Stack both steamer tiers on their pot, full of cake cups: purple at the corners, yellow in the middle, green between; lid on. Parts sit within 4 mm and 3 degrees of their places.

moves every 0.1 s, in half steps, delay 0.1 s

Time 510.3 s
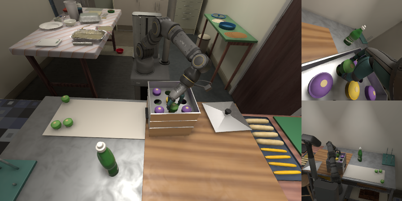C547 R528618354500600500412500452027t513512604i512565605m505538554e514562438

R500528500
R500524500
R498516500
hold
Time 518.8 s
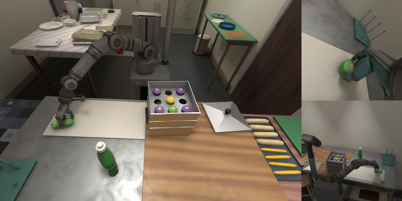C547 R392658358500600500451500413028t513511604i513566606m505536562e449581437

Rt500508499
R500492500i501493499m500500497
R500480500m500500497
R502458498
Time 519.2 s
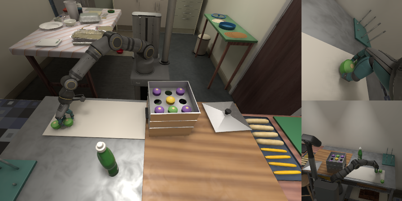C547 R392658358500600500451500413026t513512604i513565605m505537558e449581437

R506432499
R518408501m500500498
R538392504
R562388504
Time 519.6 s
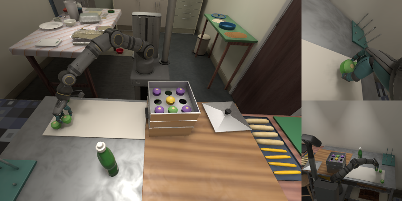C547 R393647358500600500451500413026t513512604i513565605m505537556e453574439

R586394507
R604410508
R620428510t501507500m500501499
R628442510
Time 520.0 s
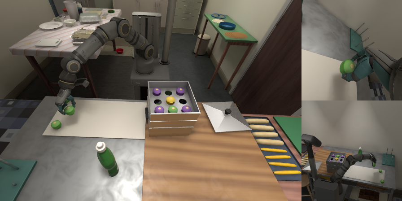C547 R407630359500600500451500413026t513512604i513565605m505537555e465561444

R634454511
R636460513
R636462513
R636462513
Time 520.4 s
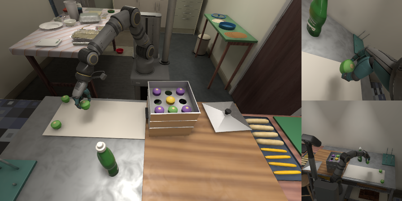C547 R429622361499600500451500413027t513511605i513565605m505538554e479552451

R636462511
R636464511
R636464511
R636464511
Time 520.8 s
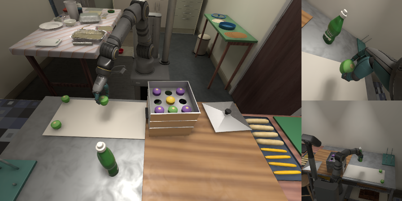C547 R452616363500600500451500413027t513511605i513565605m505538554e487548460

R636462511
R636462511
R636462511
R636464511
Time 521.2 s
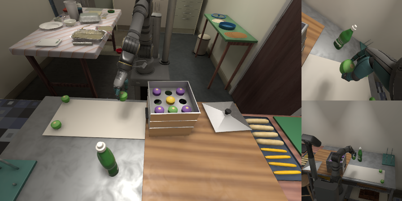C547 R475610365500600500451500413027t513511605i513565605m505538554e492547466

R636462509
R636462509
R636462511
R636464511
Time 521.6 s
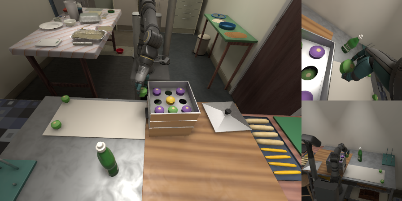C547 R497604367500600500451500413027t513512605i513565605m505538554e494547467

R634464511
R636468511
R636478511
R634500511
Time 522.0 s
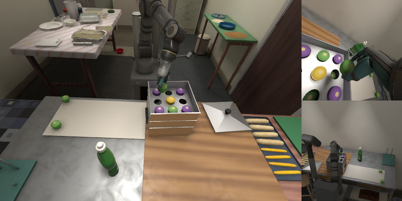C547 R520598369500600500451500413027t513512605i513565605m505538554e497547463

R626530509
R604560508e523518449
R572582506
R540582503t502508499i500494500
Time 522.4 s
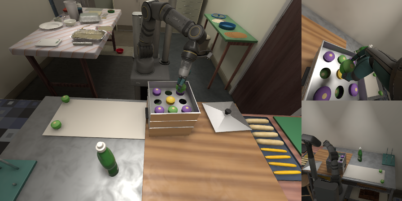C547 R540603371499600500451500413027t513512605i513565605m505538554e501550454

R516570501
R504548501
R498528500
Rt500506499i501492499
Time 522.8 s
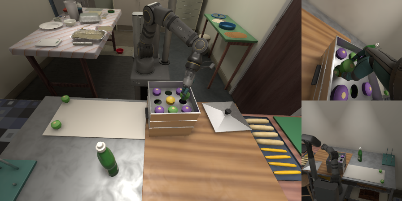C547 R544615371500600500451500413027t515513605i512566606m505538554e503551452

hold
hold
hold
hold
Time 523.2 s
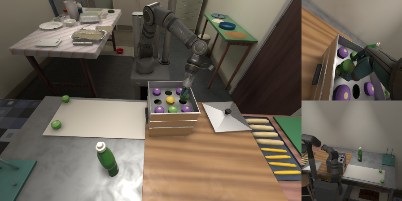C547 R544615371500600500451500413027t514512604i513565605m505538554e503551452

hold
R496498499
Rt499507499
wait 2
R498512500
R500522500
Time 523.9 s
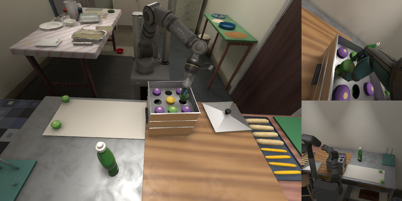C547 R544616371500600500451500413027t513512604i513565605m505538554e502551452

R500532498
R500532498
R498530500
R498524500
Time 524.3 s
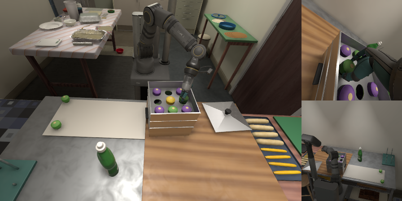C547 R544621371500600500451500413027t513512604i513565605m505538554e503552450

R498516500
hold
hold
hold
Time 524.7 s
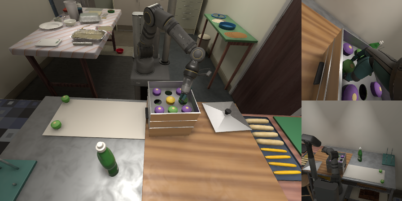C547 R544623371500600500451500413027t513512604i513565605m505538554e503552450

Rt500505500i500495500
Rt500502500i500498500
Rt500499500i500501500
Rt500499500i500501500
Rt500498500i500502500
Rt500497500i500502500
Rt500495500i500506500m500500501
Ri500506500m500499504
Rm500500505
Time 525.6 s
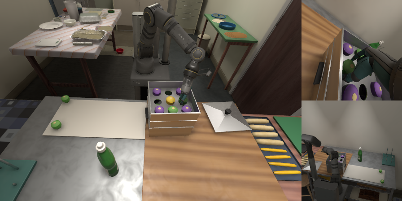C547 R544623371500600500451500413036t513506604i512572606m505537556e503552450

Rm500500505
R498496500m500500504
R496480499
R494460499m500500502
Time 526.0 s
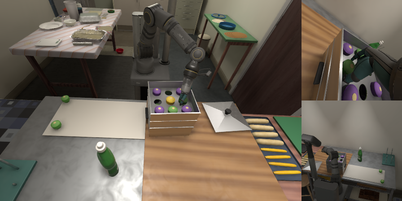C547 R544622371500600500451500413038t513505604i512574606m505537561e503552450

R490432498t499500500
R480414497
R444418495
R406436490502500502500
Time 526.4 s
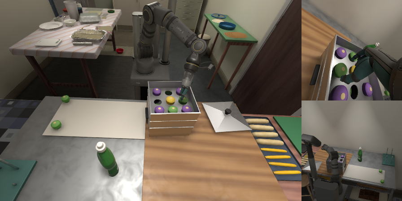C547 R541610370500600500451500413038t513505604i512574606m505537562e501550454

R374464487
R361484484
R356498486502502502500
R356506486501502504500
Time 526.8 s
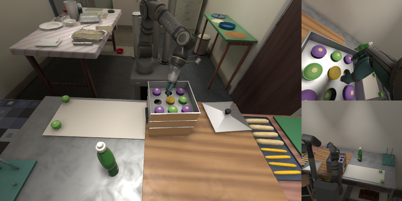C547 R520606368499600501451500413038t512505604i512574606m505537562e497548462

R356512486501502504500
R356516486503502505500
R356518486
R357520484503502505500
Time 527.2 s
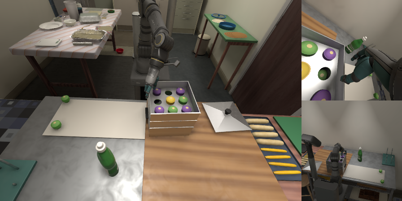C547 R496608366497600502450500413038t512505604i512574606m505537562e494547465

R359522484501502504500
R358524486501502504500
R358524486501502504500
R356524486501502504500
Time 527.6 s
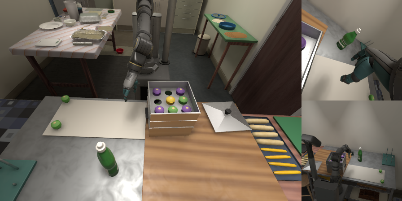C547 R473612363495600504449500414038t512505604i512574606m505537562e491547462

R356524486503502505500
R359524484503502505500
R361526484501502504500
R360528486501502506500
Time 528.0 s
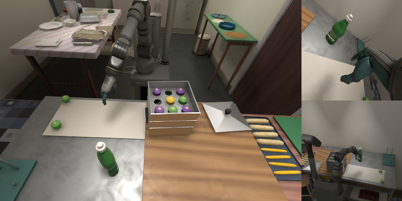C547 R449616361493600506448501414038t512505604i512574606m505537562e485550455

R358532486501502506500
R358534486e437534455
R361534484501502504500e430542456
R362536487501502504500e426548457
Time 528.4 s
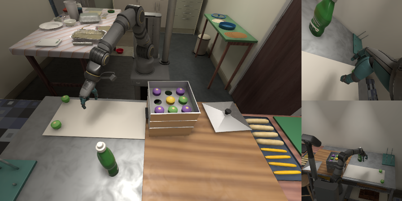C547 R426622358490599507448500415038t512505604i512574606m505537562e476555447

R364540487501502504500
R364544487501502504500
R367550485501502504500
R367554485501502504500
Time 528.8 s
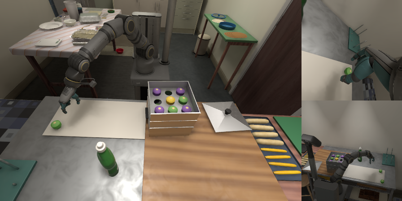C547 R404629356488599508447501415038t512505604i512574606m505537562e463565440

R372564486501502504500
R380572488501502504500
R400580489
R424580493
